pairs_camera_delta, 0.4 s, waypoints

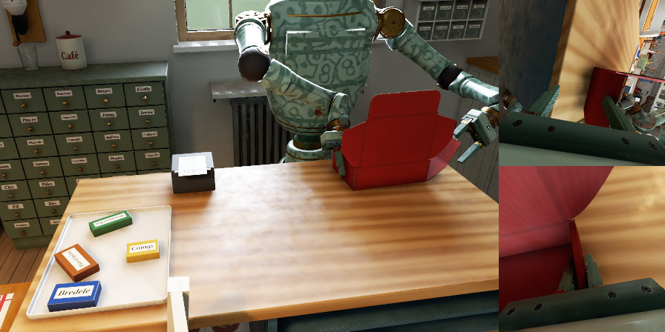R 285 17 1192, 11 97 -22, -98 7 -20, 17. L 633 -49 1241, -71 71 1, -63 -63 -46, 80. Base. Camera 593, -2 -89 -45

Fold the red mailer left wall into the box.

R: position x=-1 y=+3 z=+1 rotation rx=-0.6 ry=+0.0 rz=-0.1 | L: position x=-54 y=+6 z=-10 rotation rx=-0.3 ry=-0.9 rz=+2.2 grip=-6 | base forward=+0 left=+0 turn_left=+0.0
